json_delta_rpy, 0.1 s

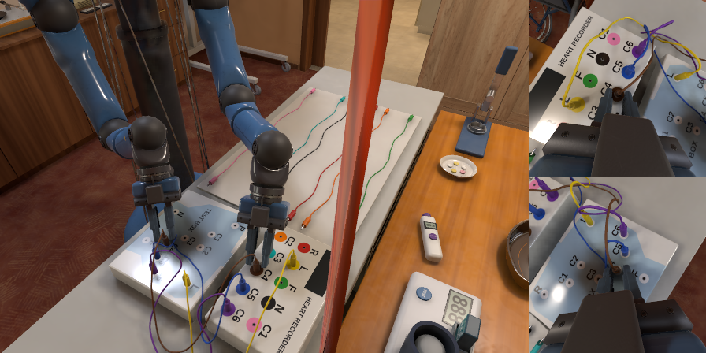R 685 -36 68, 57 -6 -82, -11 -99 0, 21. L 819 140 80, 49 -30 -82, -53 -85 0, 22. Base. Camera 1236 32 677, -72 22 -66, 30 95 -1

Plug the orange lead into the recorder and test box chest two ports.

{"right": {"position": {"x": -0.8, "y": 0.0, "z": 1.7}}, "left": {"position": {"x": -0.3, "y": 0.2, "z": 0.5}}}
